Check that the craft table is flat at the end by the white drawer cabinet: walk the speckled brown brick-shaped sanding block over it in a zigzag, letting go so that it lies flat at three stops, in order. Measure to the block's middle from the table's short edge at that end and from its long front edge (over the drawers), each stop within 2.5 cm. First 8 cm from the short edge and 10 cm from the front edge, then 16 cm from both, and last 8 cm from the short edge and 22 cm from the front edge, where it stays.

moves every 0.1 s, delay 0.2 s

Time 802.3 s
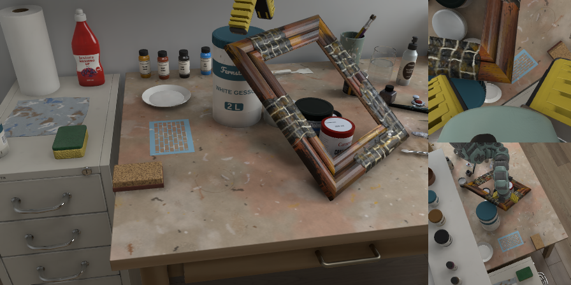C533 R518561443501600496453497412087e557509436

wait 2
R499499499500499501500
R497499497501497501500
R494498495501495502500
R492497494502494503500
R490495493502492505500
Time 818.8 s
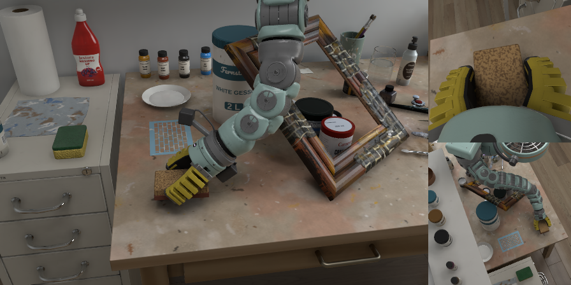C533 R484619398422563500500500600056e530550417

R507513508500512500500
R503510503501506500527
hold
hold
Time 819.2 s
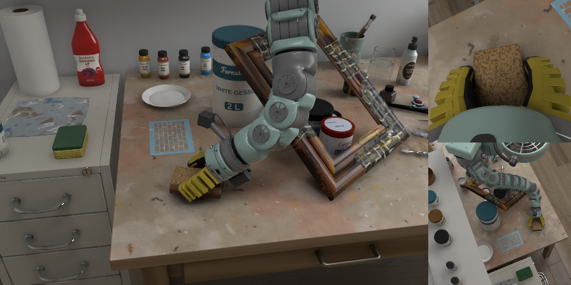C533 R488625404424563516521500598056e534558417

hold
hold
R500500500
hold
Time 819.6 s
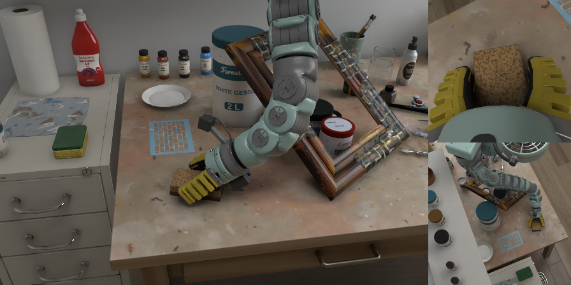C533 R488625404424563517522500598070e534558417

hold
hold
hold
R500500500500500500460
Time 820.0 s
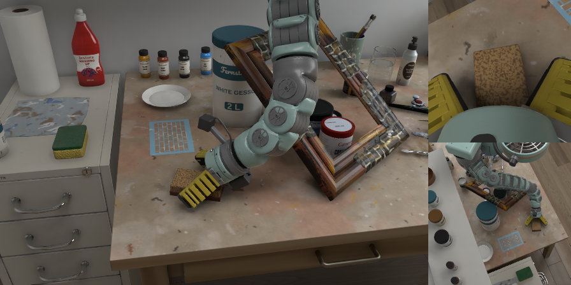C533 R488625404424563517522500598087e534558417

hold
hold
hold
hold
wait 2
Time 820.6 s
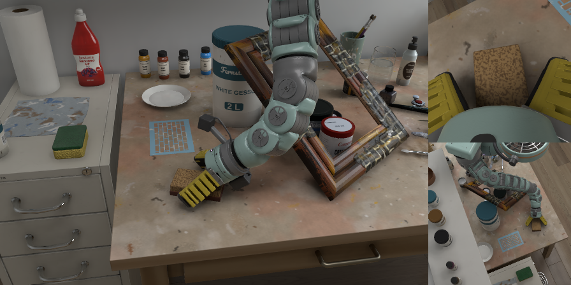C533 R488625404424563517522500598077e534558417

hold
hold
hold
hold
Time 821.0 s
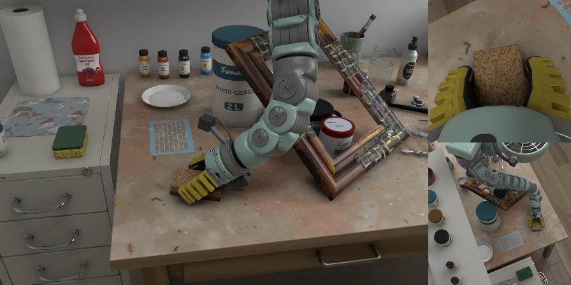C533 R488625404424563517522500598057e534558417

hold
R499494501
R496488502
R487483506
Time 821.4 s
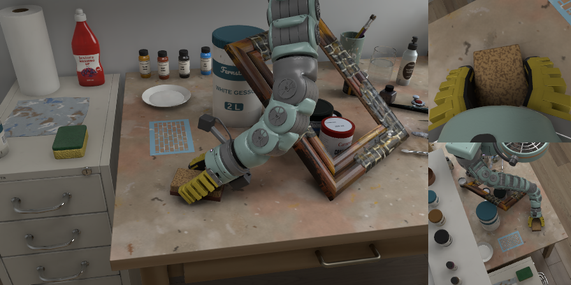C533 R488625404424563517521500598057e534557417

R478484511500501500500
R469489516
R464496518
R463503519
